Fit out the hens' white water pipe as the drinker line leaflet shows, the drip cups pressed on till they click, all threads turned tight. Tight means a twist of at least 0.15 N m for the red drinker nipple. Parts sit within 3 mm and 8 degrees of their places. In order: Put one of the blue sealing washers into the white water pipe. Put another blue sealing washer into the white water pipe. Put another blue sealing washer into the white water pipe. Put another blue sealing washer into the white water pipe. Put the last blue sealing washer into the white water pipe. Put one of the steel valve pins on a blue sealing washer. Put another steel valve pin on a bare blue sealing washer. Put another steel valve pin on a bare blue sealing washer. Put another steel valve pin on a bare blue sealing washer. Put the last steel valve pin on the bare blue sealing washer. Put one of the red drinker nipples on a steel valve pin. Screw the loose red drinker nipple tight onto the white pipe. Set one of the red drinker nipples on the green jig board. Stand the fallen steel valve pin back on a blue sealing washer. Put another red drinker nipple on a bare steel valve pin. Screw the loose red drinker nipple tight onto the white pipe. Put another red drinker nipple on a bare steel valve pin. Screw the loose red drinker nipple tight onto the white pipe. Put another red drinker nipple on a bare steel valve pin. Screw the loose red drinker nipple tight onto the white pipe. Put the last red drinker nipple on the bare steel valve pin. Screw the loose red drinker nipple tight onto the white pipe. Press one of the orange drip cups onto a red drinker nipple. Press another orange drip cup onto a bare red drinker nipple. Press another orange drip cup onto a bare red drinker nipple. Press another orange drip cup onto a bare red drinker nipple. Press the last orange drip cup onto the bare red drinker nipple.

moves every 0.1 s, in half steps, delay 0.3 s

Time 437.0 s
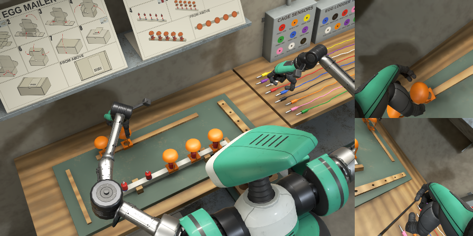C545 R573780563500600500420500559018t517524607i517570608m506544574r490540566l479539559e644765491 L420796532500600500547500412064t515492624i524413625m507413625r490460566l479461559e424756425

hold
hold
Lt500497500i500503500m500503500
Lt500495500i500505500m500505500
Li500505500
Lt500495500i500505500m500505500
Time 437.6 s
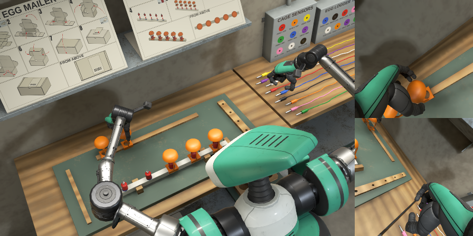C545 R573780563500600500420500559018t517524607i517570608m506544574r490540566l479539559e644765491 L420799532500600500547500412065t515493624i524413625m507413625r490460566l479461559e423758425

Lt500496500i500505500m500505500
Lt500496500i500505500m500505500
Lt500501500i500505500m499500500
Lt500494499i500502499m500503499r500500499
Lt501480497i499508499m500509498r500500497l500500498
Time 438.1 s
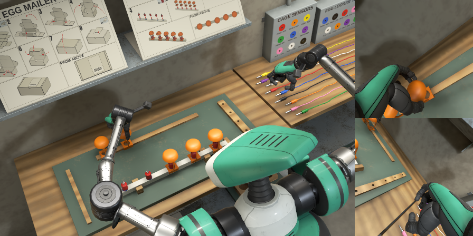C545 R573780563500600500420500559018t517524607i517570608m506544574r490540566l479539559e644765491 L420799532500600500547500412052t515487624i524421625m507420626r490460566l479461559e423758425

Lt502467493i498513498m500515496l501500497
L502496499t503466491i498516497m499517495r500500497
L502482499t503466491i498518497m499519495r500500497l501499497
L504464495t503467491i499519496m499520495r500500497
L512452469m500519495r500500497l500500498
